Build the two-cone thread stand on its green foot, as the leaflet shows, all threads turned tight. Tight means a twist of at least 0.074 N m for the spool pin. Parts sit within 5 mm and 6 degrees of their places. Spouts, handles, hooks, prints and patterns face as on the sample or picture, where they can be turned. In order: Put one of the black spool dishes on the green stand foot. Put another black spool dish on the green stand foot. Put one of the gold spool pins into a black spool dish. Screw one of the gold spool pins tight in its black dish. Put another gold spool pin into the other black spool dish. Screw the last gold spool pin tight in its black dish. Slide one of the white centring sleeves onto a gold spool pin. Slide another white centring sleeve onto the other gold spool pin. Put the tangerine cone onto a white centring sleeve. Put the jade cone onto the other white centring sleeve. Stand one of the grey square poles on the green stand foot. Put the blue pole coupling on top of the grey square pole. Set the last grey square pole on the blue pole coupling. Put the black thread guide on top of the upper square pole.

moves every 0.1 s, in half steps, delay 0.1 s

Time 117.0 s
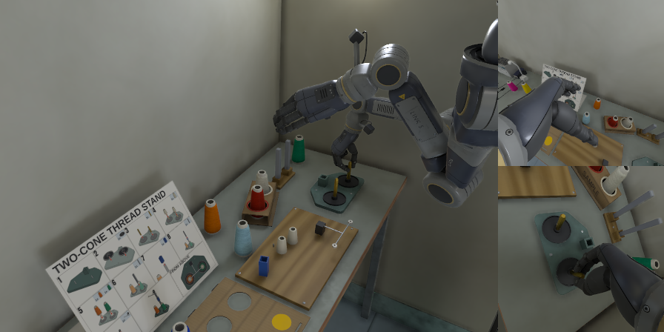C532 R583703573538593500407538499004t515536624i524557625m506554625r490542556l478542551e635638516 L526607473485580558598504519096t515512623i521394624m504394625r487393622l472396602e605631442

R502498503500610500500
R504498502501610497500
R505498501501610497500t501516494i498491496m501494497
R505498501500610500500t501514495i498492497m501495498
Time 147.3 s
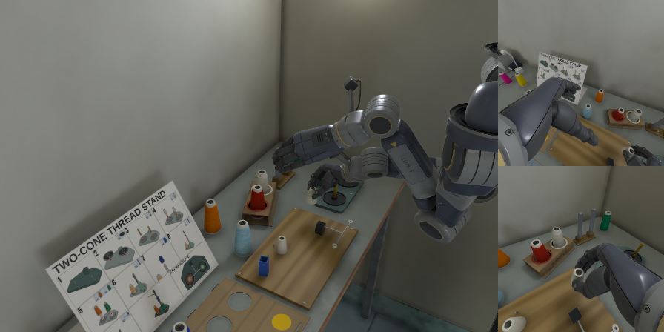C532 R545689519446584498494498600019t515529624i523563625m506563625r490543556l478542551e650667494 L526632473485580558598504519096t515512623i521394624m504394625r487393622l472396602e605656442

R556478569502538499500
R556480569502538499500
R554480570502536496500
R552482570502536496500
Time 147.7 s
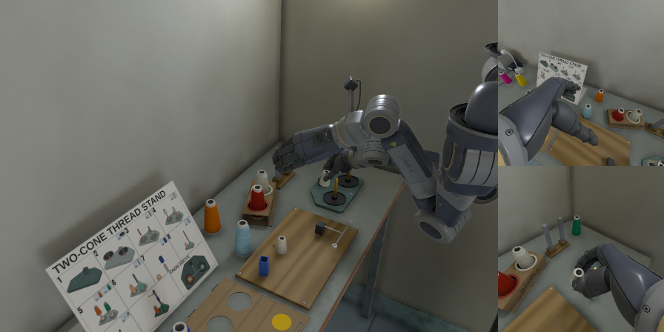C532 R557685536449585514522497597019t515529624i523563625m506563625r490543556l478542551e652667493 L526632473485580558598504519096t515512623i521394624m504394625r487393622l472396602e605656442

R553484569501538497500
R553486569501538497500
R553488571501538497500
R553492571501538497500
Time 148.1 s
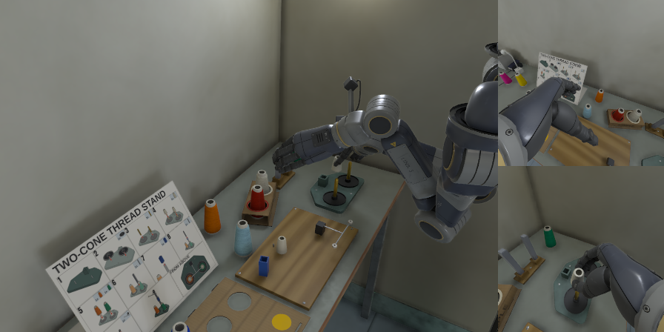C532 R569682552456586528549496587019t515529624i523563625m506563625r490543556l478542551e649667494 L526632473485580558598504519096t515512623i521394624m504394625r487393622l472396602e605656442

R553494569501536497500
R550502563501534497500
R542508557502530499500
R530514540502522499500
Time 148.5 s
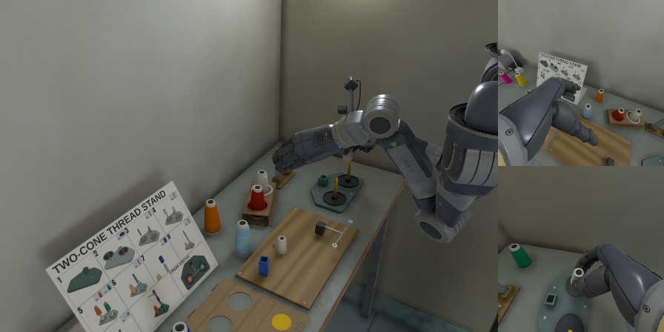C532 R580682567467586538570495571019t515529624i523563625m506563625r490543556l478542551e645667496 L526632473485580558598504519096t515512623i521394624m504394625r487393622l472396602e605656442

R517518522502512499500
R508514507500506500500
R504504500
hold
